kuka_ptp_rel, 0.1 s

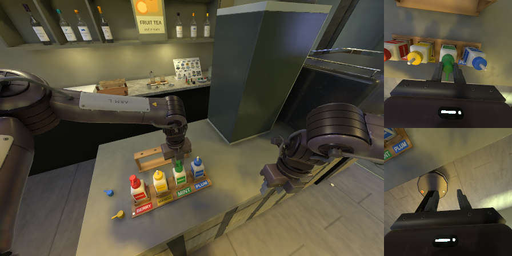R joints 142 67 -128 136 -84 21 -30, 340 -263 222, 0 0 -100, 8 -100 0, 44. L joints 116 18 -117 97 -68 22 10, 485 59 171, 0 0 -100, 39 -92 1, 24. Torso joints 824. Base. Camera 141 -2 646, 78 0 -63, 0 -100 0

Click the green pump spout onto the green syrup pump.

L: PTP_REL {A1 -0.14, A2 0.22, A3 0.01, A4 0.24, A5 0.21, A6 -0.29, A7 0.11}
L: GRIP(12.7)
